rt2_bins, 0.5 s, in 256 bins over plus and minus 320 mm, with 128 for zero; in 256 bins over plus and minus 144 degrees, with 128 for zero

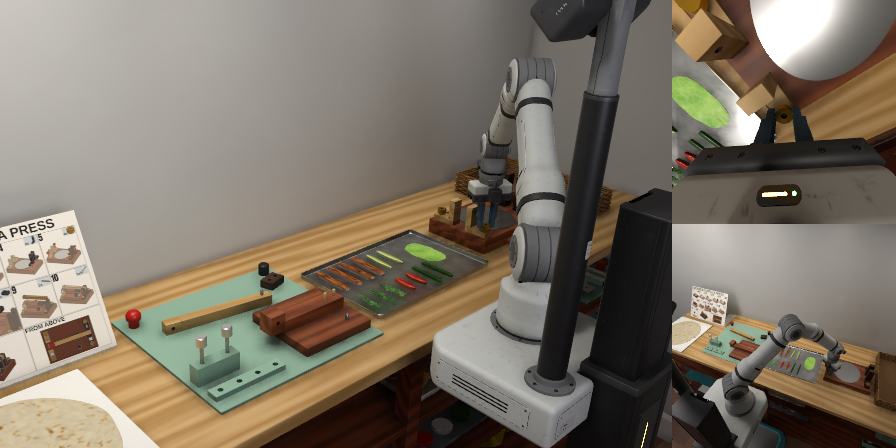R 471 -409 83, 0 0 -100, -51 -86 0, 23. Base. Camera -612 1223 890, 66 -64 -40, -69 -73 4

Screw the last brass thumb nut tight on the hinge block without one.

0 128 128 128 128 128 128 178 128 128 128
